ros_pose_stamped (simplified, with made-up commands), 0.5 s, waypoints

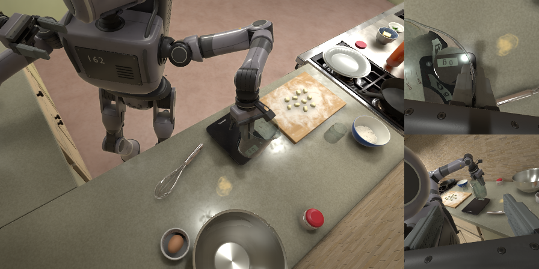R 267 -76 381, 7 99 -7, 99 -8 -12, 94. L 347 526 179, 25 22 -94, 53 -84 -5, 8. Camera 792 380 838, -54 0 -84, -13 99 8
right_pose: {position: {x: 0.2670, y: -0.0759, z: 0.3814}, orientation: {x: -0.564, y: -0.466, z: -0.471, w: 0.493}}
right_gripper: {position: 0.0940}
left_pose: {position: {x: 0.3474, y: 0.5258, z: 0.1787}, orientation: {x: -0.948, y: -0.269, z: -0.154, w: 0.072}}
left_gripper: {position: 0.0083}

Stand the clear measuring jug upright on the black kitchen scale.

right_pose: {position: {x: 0.2670, y: -0.0765, z: 0.3814}, orientation: {x: -0.564, y: -0.466, z: -0.472, w: 0.492}}
left_pose: {position: {x: 0.2834, y: 0.4717, z: 0.1588}, orientation: {x: -0.925, y: -0.342, z: -0.142, w: 0.085}}
left_gripper: {position: 0.0001}
